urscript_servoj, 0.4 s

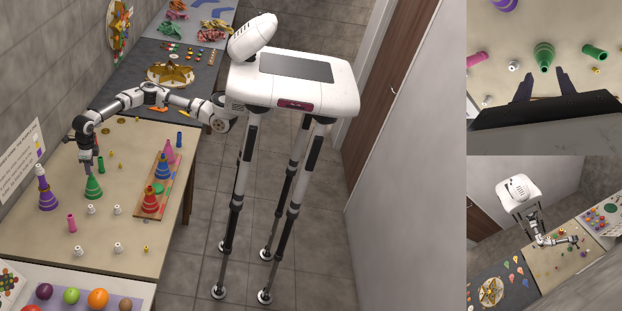R joints 16 94 -89 83 -86 91 -124, 766 253 156, 0 0 -100, 20 -98 0, 46. Torso joints 658. Base. Camera 179 1418 1301, 0 -77 -63, -99 -10 12
servoj([0.2808, 1.6478, -1.5524, 1.4548, -1.4992, 1.5942, -2.1682])
rq_move(149)
set_torso([0.658])
set_base([0.000, 0.000, 0.0000])

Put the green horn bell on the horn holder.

servoj([0.2830, 1.6013, -1.5971, 1.4637, -1.5405, 1.5463, -2.1637])
rq_move(237)
